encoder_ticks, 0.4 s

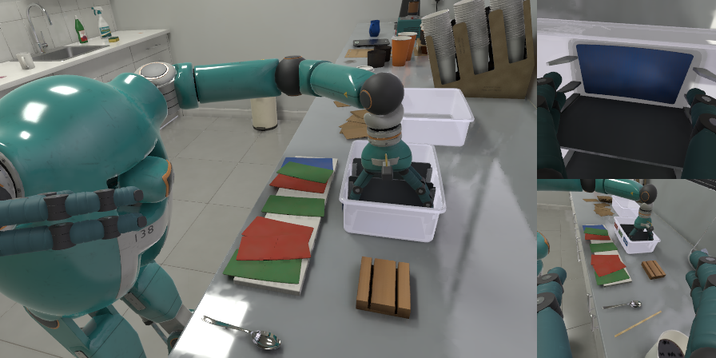R joints 26 59 57 130 127 -87 66, 308 -273 293, 41 87 -29, 91 -34 25, 126, tips 0 -75 146, 12 74 147, -12 74 147. L joints 99 48 -65 78 -98 91 -129, 606 139 44, 14 0 -99, -99 0 -14, 126, tips 0 75 145, 12 -75 146, -12 -75 146. Torso joints 438. Base. Camera 575 -499 482, -28 81 -51, 96 29 -8
2347,2715,2701,3528,3497,1056,2798,126,0,-75,146,12,74,147,-12,74,147,3175,2590,1308,2936,934,3079,585,126,0,75,145,12,-75,146,-12,-75,146,438,0,0,2048

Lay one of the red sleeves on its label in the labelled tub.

2347,2715,2702,3528,3498,1055,2798,126,0,-75,146,12,74,147,-12,74,147,3215,2595,1321,2924,959,3118,578,126,0,76,145,12,-75,147,-12,-75,146,438,0,0,2048
